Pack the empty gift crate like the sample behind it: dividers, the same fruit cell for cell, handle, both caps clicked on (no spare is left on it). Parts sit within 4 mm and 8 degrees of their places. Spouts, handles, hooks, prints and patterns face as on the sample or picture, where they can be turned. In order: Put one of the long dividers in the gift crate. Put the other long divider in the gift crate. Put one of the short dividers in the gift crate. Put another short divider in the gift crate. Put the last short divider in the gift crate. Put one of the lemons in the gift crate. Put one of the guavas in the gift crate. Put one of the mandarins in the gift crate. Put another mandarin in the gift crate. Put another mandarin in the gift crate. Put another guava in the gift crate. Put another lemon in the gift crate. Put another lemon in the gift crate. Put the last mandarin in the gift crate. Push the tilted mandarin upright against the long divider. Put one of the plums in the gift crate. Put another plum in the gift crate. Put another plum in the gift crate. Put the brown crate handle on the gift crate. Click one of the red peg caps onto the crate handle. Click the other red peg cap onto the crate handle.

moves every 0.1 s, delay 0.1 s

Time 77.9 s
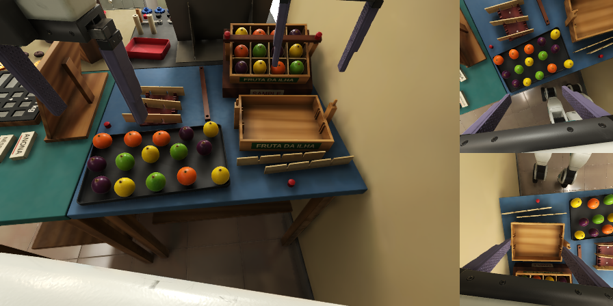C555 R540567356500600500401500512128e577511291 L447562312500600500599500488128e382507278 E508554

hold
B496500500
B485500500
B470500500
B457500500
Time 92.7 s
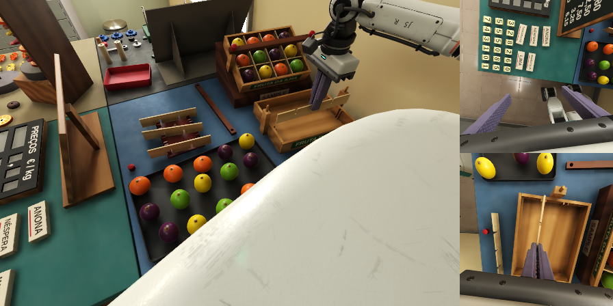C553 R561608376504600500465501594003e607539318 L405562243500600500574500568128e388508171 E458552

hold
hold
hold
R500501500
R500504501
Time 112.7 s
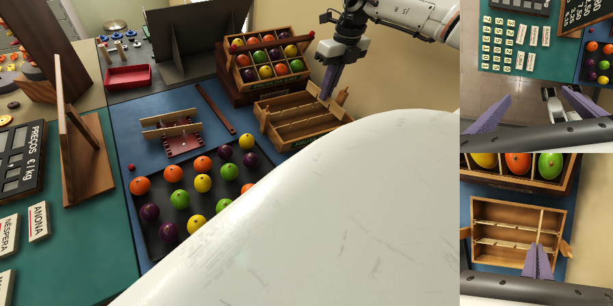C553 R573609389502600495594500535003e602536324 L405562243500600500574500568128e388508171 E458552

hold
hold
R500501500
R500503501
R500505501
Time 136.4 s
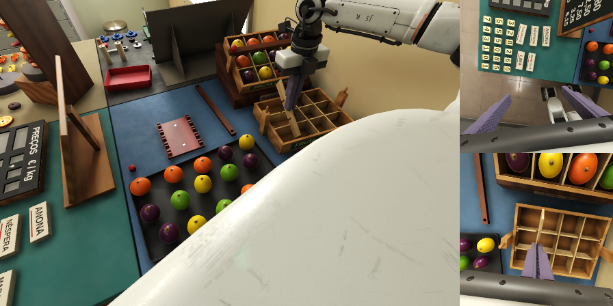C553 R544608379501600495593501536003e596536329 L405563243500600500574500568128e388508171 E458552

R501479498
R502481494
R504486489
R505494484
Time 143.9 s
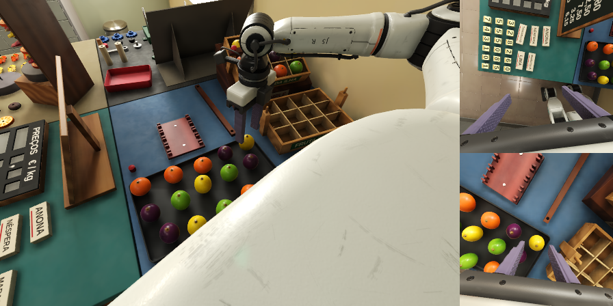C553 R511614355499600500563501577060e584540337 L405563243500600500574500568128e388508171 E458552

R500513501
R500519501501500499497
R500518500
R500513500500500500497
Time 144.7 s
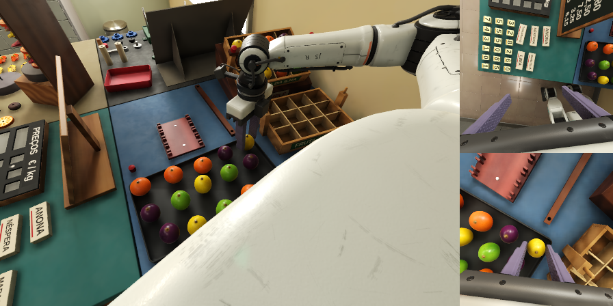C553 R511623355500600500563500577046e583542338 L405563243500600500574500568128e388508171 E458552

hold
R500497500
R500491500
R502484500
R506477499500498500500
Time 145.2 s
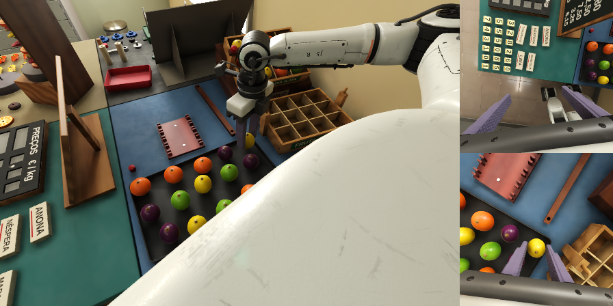C553 R512619355500600500563500577045e584541337 L405563243500600500574500568128e388508171 E458552

R517474498500494500500
R531475497500491500500
R542481497500488500500
R548489496499487500500
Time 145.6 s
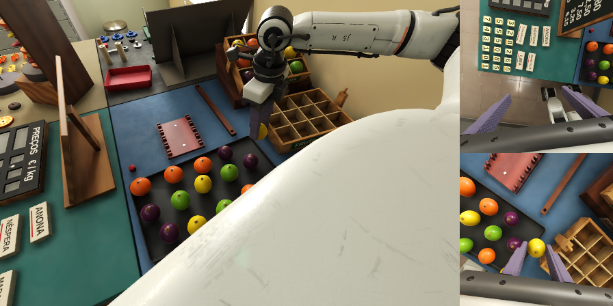C553 R524609354500600501553500585045e596537330 L405563243500600500574500568128e388508171 E458552

R549495497499487500500
R549499499500487500500
R549500505500487499500e527498469
R548499512500487499500
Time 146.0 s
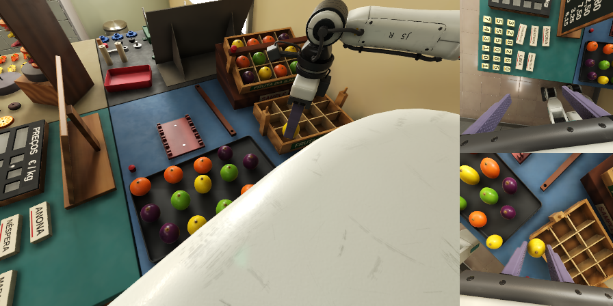C553 R546607355500600500535500594045e610534315 L405563243500600500574500568128e388508171 E458552

R545499520500487500500
R541499526500487500500
R536499533500486499500
R531499539500486499500
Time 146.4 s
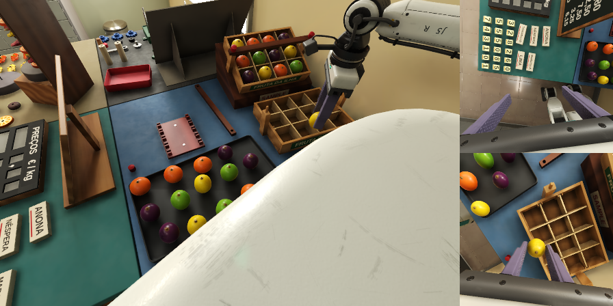C553 R565606366499600500515500599045e614533309 L405563243500600500574500568128e388508171 E458552

R527499542500487499500
R525500543500487499500
R523502541501488499500
R520505537501491500500
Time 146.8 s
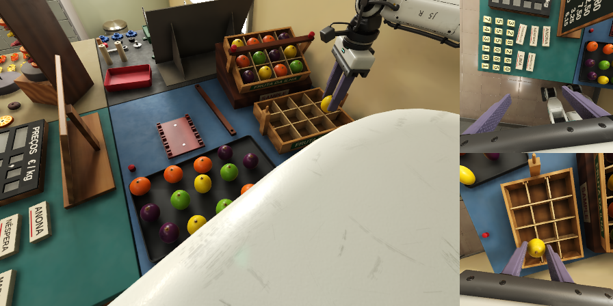C553 R576607385499600499495501600045e608534317 L405563243500600500574500568128e388508171 E458552

R514508527501494500500
R507510514
R502508505
R499503502501500499500
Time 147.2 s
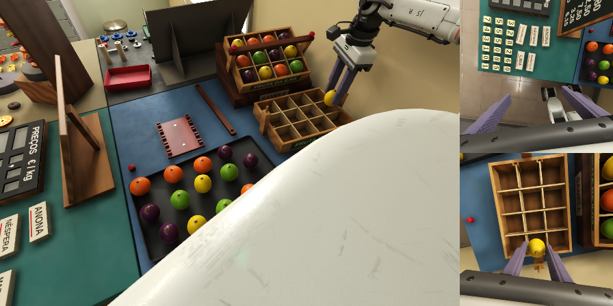C553 R580610392499600499490500600045e605535321 L405563243500600500574500568128e388508171 E458552

hold
hold
R500500500
R500503500
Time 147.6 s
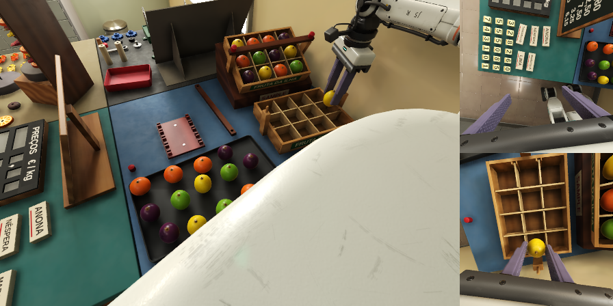C553 R580610392500600500490500600045e604536322 L405563243500600500574500568128e388508171 E458552

R500508499
R499513500
R499516500
R500514500
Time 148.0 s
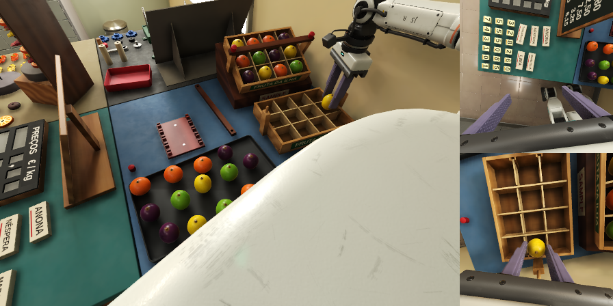C553 R580616392500600500490500600045e604536322 L405563243500600500574500568128e388508171 E458552

R500509500
R500504500
R500501500
hold
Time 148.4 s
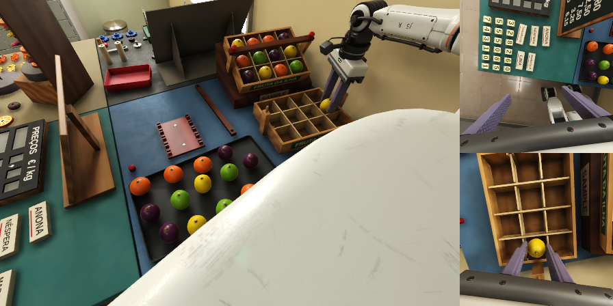C553 R580618392500600500490500600045e604536322 L405563243500600500574500568128e388508171 E458552

hold
R500500500500500500515
hold
hold
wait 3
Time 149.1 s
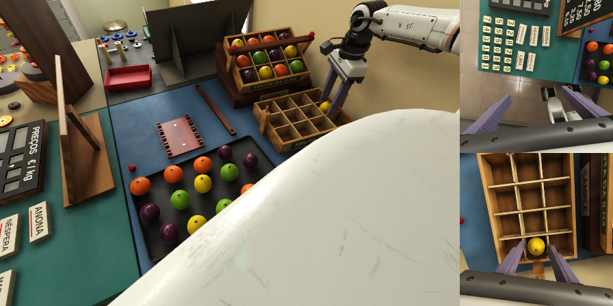C553 R580618392500600500490500600060e604536322 L405563243500600500574500568128e388508171 E458552

R500496500
R500490500
R494484495500501500500
R483480487500502500500
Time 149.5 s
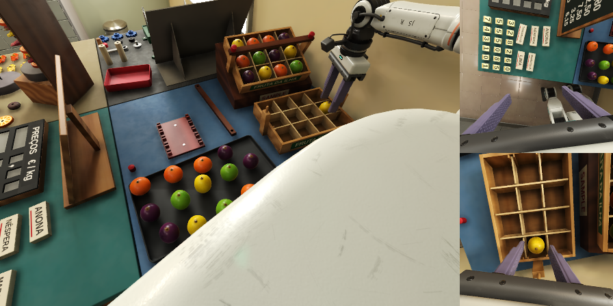C553 R579614391500600500491500600060e604536321 L405563243500600500574500568128e388508171 E458552

R472483478500504500500
R463491471500506500500
R458498467499508500500
R457500467499509500500
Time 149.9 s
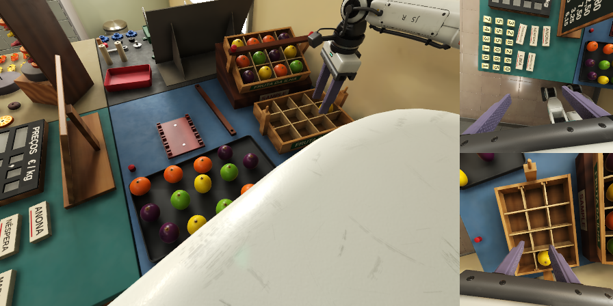C553 R564610379500600500500500600060e607534318 L405563243500600500574500568128e388508171 E458552

R457500467499509500500
R457500466499508501500
R457499467499508501500
R456499467499509501500
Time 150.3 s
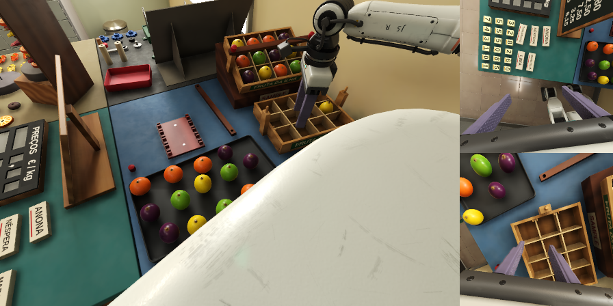C553 R545609364500600500513500599060e605535321 L405563243500600500574500568128e388508171 E458552

R457500467499509500500
R457500467500509500500
R457499467500509501500e479502519 Le500500501
R457499467499509501500
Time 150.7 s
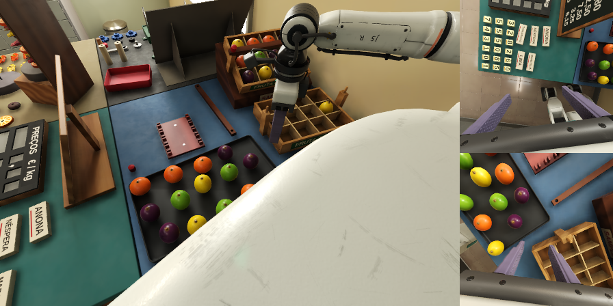C553 R526609349500600500526500597060e598537328 L405563243500600500574500568128e388508171 E458552

R455499467499509501500
R457501466499509500500
R459502468500508500500
R462505471500506501500
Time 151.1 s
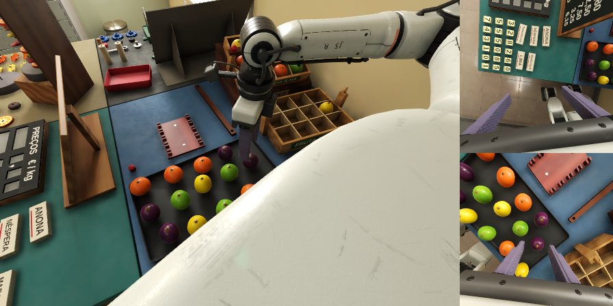C553 R507609334501600500538500592060e581539339 L405563243500600500574500568128e388508171 E458552

R472508478499504501500
R486511488
R495510496
R499505500
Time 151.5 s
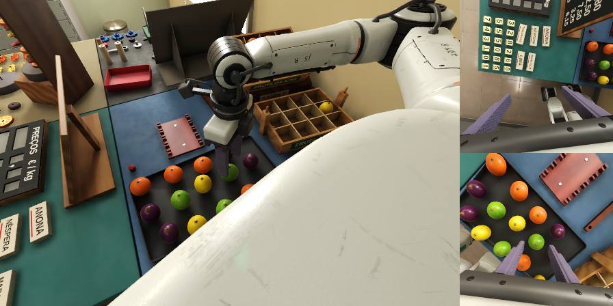C553 R499614328500600500542500591060e572541342 L405563243500600500574500568128e388508171 E458552

hold
R500500500
hold
R500502500
R500506500501500500500
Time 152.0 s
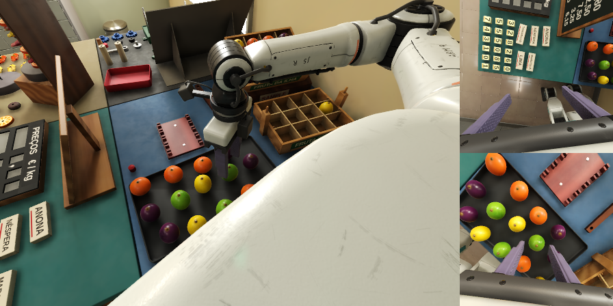C553 R499614328500600499541501591060e573542342 L405563243500600500574500568128e388508171 E458552

R500512500
R499518500
R499519501
R500515501
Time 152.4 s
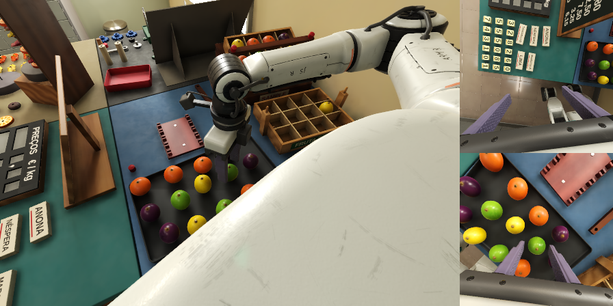C553 R498621328500600500541500591060e572544342 L405563243500600500574500568128e388508171 E458552

R500508500
hold
hold
R500500500
hold
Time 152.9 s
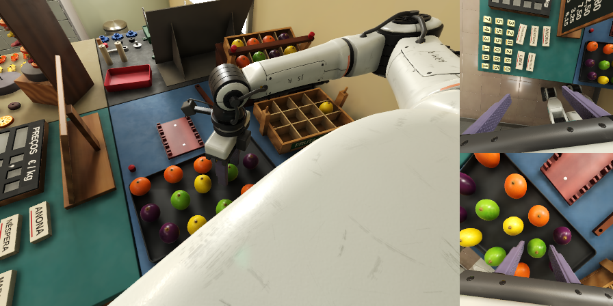C553 R498623328500600500541500591060e572545342 L405563243500600500574500568128e388508171 E458552

R501500500500500500486
hold
R500500500
hold
hold
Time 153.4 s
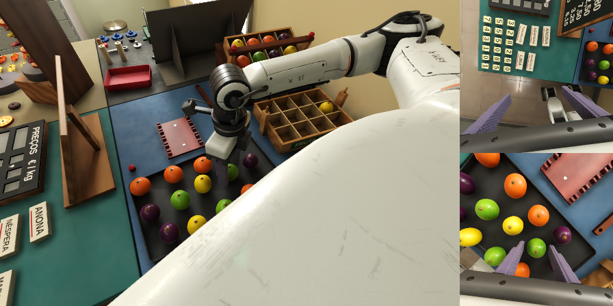C553 R499623328500600500541500591047e572545342 L405563243500600500574500568128e388508171 E458552

hold
R500497500
R500491500
R501483501
R503475502e504489499
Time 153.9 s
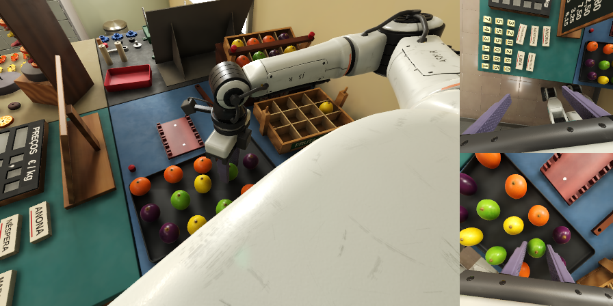C553 R499620328500600500541500591047e572544342 L405563243500600500574500568128e388508171 E458552

R510469505e513484497
R521465511
R532470517
R539481522
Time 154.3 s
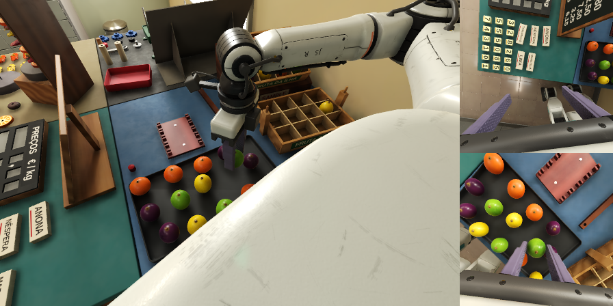C553 R505606332499600501541500591047e583537338 L405563243500600500574500568128e388508171 E458552

R544493524
R545499525
R545502525
R545503526
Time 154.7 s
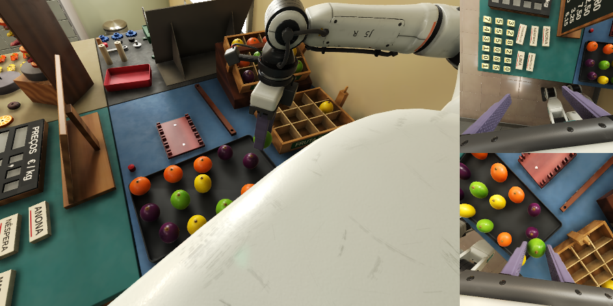C553 R525603343499600500541500591047e600536326 L405563243500600500574500568128e388508171 E458552

R545503525
R545502525
R545502525
R545503525
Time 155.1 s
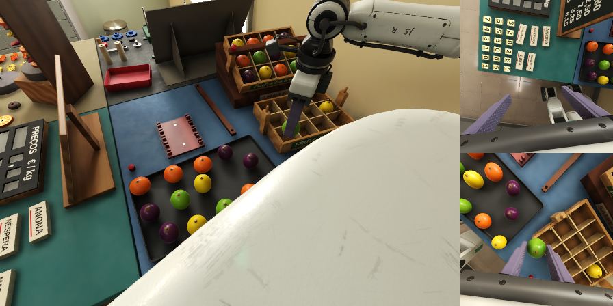C553 R545604355499600500542500591047e610534315 L405563243500600500574500568128e388508171 E458552

R545503525
R545502525
R545502526e506501491
R545503525e504502494
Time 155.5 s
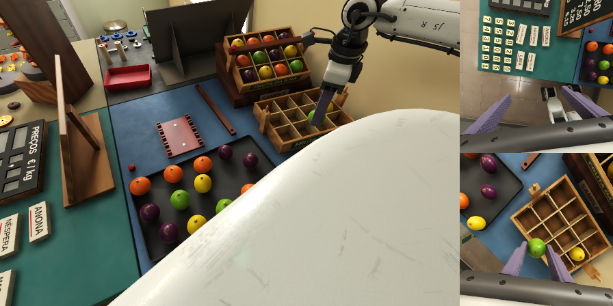C553 R565605366499600500542500591047e614534309 L405563243500600500574500568128e388508171 E458552

R543505524e502501497
R539507522
R528510516
R515511509
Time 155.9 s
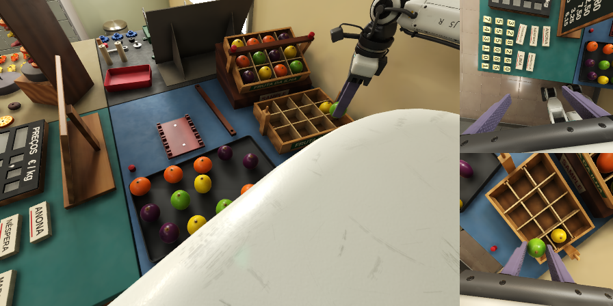C553 R583608376499600500542501591047e614534308 L405563243500600500574500568128e388508171 E458552

R506509503
hold
hold
hold
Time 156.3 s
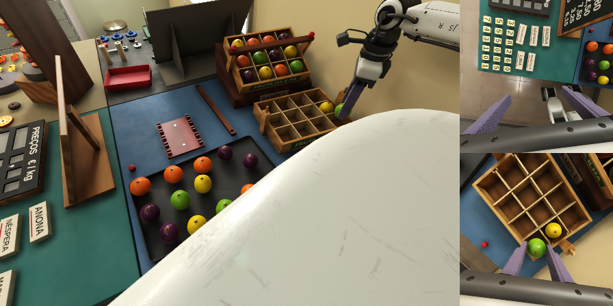C553 R586611378500600500541500591047e614534309 L405563243500600500574500568128e388508171 E458552

R499502500
R499506501
R499511501
R499513500
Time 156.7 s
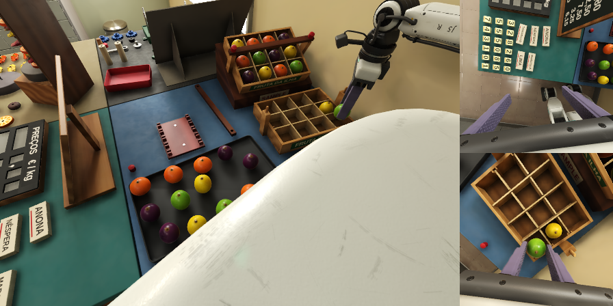C553 R585613378500600500542500591047e614534309 L405563243500600500574500568128e388508171 E458552

R499511500
R500507500
R500504500
hold
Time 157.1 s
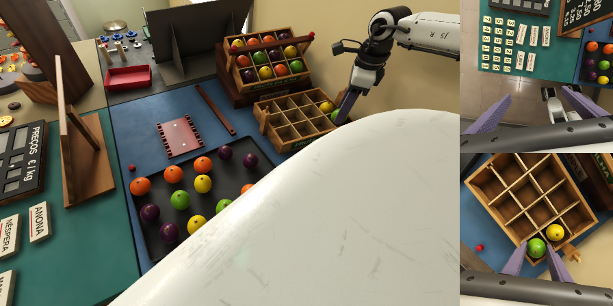C553 R585618378500600500541500591047e613534310 L405563243500600500574500568128e388508171 E458552

hold
hold
R500500500500500500518
hold
hold
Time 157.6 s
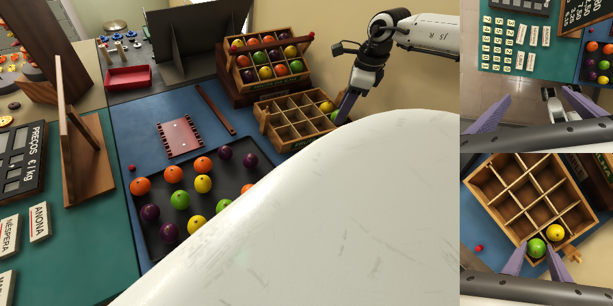C553 R585618378500600500542500591059e613534310 L405563243500600500574500568128e388508171 E458552

hold
R500496500
R500490500
R493484497500501500500
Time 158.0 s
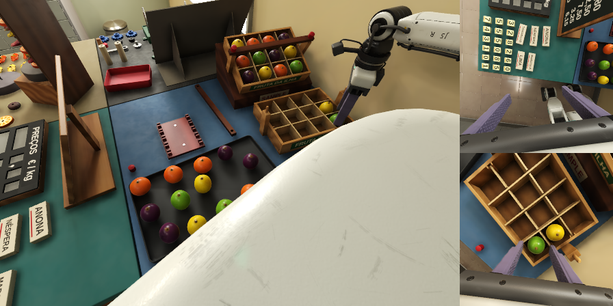C553 R585616378500600500541500591065e614534310 L405563243500600500574500568128e388508171 E458552

R480480492
R467483487500503500500
R456491483500506500500
R451497480499507500500e494503511
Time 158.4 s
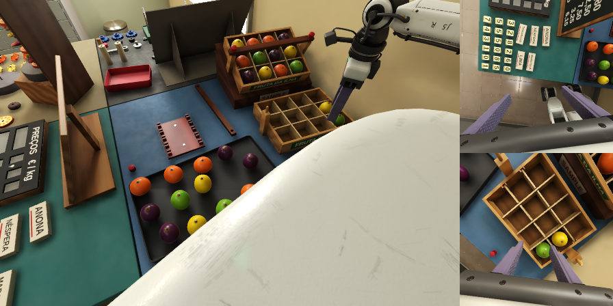C553 R572609372500600501546499589065e613534310 L405563243500600500574500568128e388508171 E458552

R450499480499508500500e491504514
R450499480500508501500e489503516
R449499480500508501500e486503519
R449499480499508500500
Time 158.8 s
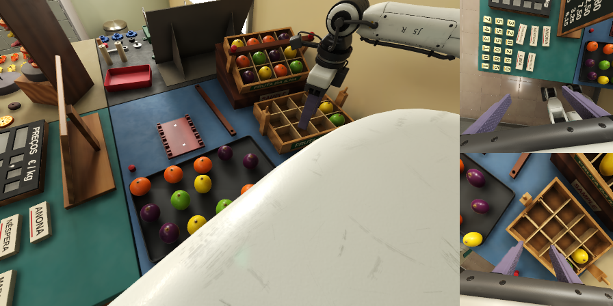C553 R549609363500600501557499582065e608535317 L405563243500600500574500568128e388508171 E458552

R450499480499508500500
R450499480500508501500
R450499480500507501500
R450499480499507501500
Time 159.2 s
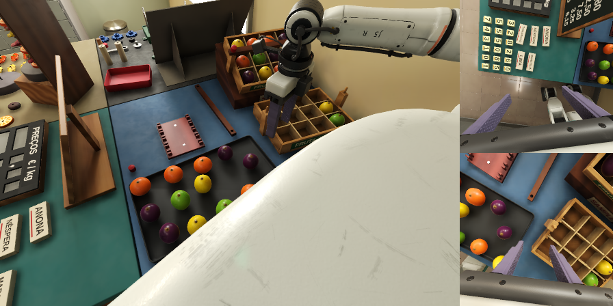C553 R527608354500600500566499575065e597537328 L405563243500600500574500568128e388508171 E458552

R450499480499508501500
R450499480500508500500e460500526
R450499480500508500500
R450499481500508501500
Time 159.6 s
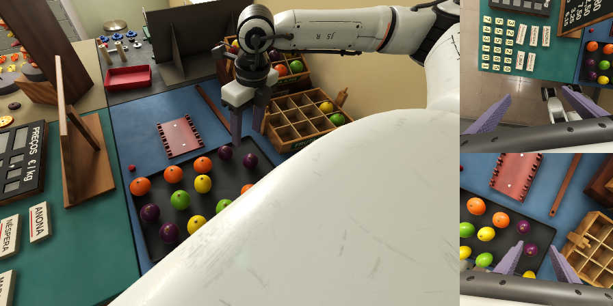C553 R504608345500600500574500567065e579538340 L405563243500600500574500568128e388508171 E458552

R450502480500508501500
R453507481500507501500
R459514484500505501500
R471517489500503501500
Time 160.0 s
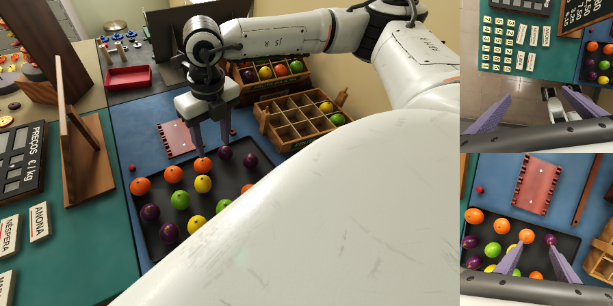C553 R484611336500600500581500559065e558541345 L405563243500600500574500568128e388508171 E458552

R486516494
R496511498
R500505500
R500501501500500500500
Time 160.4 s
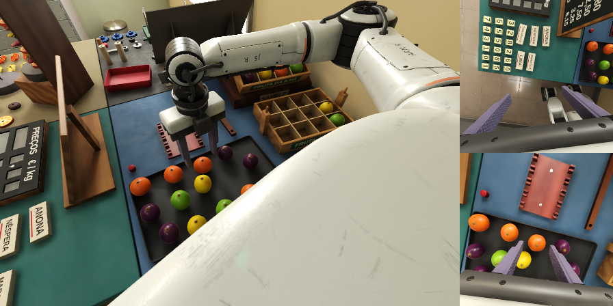C553 R480616335500600500581500558065e554543346 L405563243500600500574500568128e388508171 E458552

hold
hold
R501503500500500500497
R501507500500500500496
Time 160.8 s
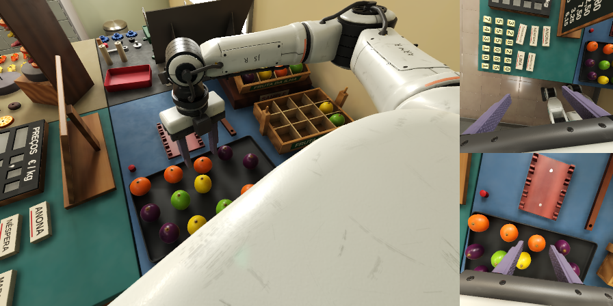C553 R480616335500600500582500558065e554543346 L405563243500600500574500568128e388508171 E458552

R500513501
R500517501500500500497
R500515500
R500510500500500500497
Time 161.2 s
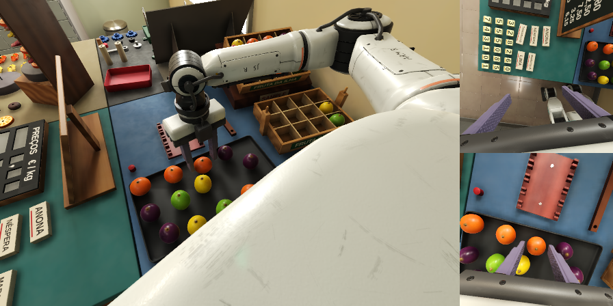C553 R480623335500600500582500558058e554546345 L405563243500600500574500568128e388508171 E458552

R500505500
R500501500500500500497
hold
R500500500500500500497
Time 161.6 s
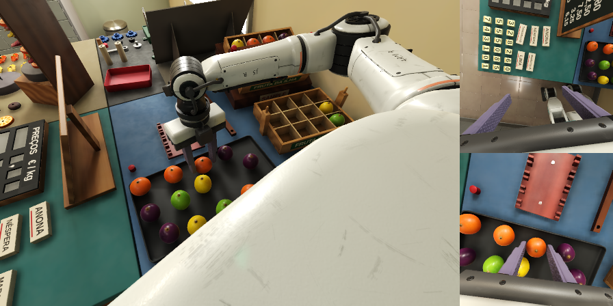C553 R480624335500600500582500558052e554546345 L405563243500600500574500568128e388508171 E458552

hold
R500500500500500500497
hold
R500499500
R500494500
R500486501e502491501
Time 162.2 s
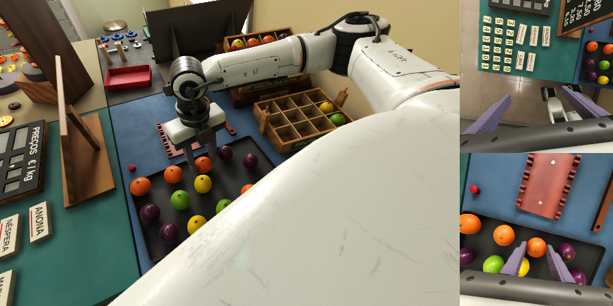C553 R480623335500600500582500558049e554546345 L405563243500600500574500568128e388508171 E458552

R502478505
R506473513
R513474527
R519479539
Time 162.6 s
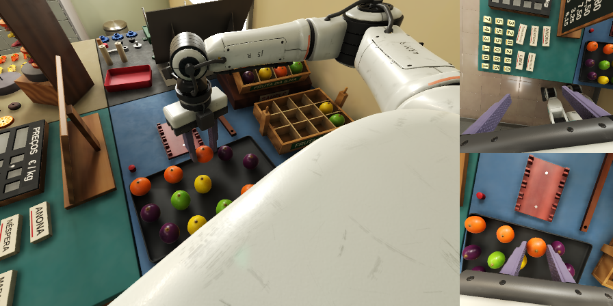C553 R483612342500600500582500558049e558541345 L405563243500600500574500568128e388508171 E458552

R522487546
R523494548
R524498549
R526499548
